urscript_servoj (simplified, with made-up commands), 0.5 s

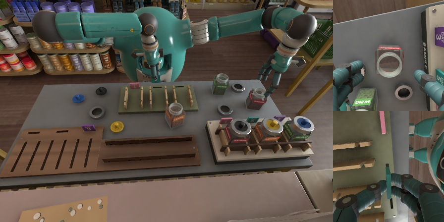R joints 135 52 -75 124 122 -79 -75, 297 -4 90, -6 11 -99, -100 6 6, 0, tips 0 -9 144, 12 9 146, -12 8 146. L joints 128 104 -86 99 -70 104 9, 426 438 128, 1 -1 -100, 97 -26 1, 82, tips 0 50 145, 12 -49 147, -12 -49 147. Torso joints 418. Base. Camera 916 -33 595, -63 9 -77, 10 99 4
right: servoj([2.3531, 0.9098, -1.3081, 2.1643, 2.1228, -1.3761, -1.3114])
right: rq_move(255)
right: set_thumb([0.000, -0.009, 0.144])
right: set_index([0.012, 0.009, 0.146])
right: set_middle([-0.012, 0.008, 0.146])
left: servoj([2.2301, 1.8230, -1.4941, 1.7357, -1.2176, 1.8140, 0.1612])
left: rq_move(89)
left: set_thumb([0.000, 0.050, 0.145])
left: set_index([0.012, -0.049, 0.147])
left: set_middle([-0.012, -0.049, 0.147])
set_torso([0.418])
set_base([0.000, 0.000, 0.0000])

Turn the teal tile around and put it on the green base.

right: servoj([2.3244, 0.8726, -1.3480, 2.1930, 2.0606, -1.3257, -1.3206])
right: set_thumb([0.000, 0.019, 0.127])
right: set_index([0.012, -0.013, 0.134])
right: set_middle([-0.012, -0.017, 0.132])
left: rq_move(88)
left: set_thumb([0.000, 0.050, 0.146])
set_base([0.000, 0.000, 0.0001])
